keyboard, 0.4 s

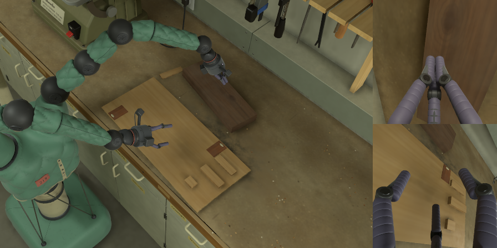R -19 1472 1020, 79 42 45, 43 -90 7, 79. L 242 1508 1337, 47 88 -4, -36 15 -92, 2. Camera 1605, 4 81 59, 100 -5 0

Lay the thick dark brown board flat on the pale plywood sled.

R> d7 f5 w15 k1 q1 L> d34 f7 w25 k1 x2
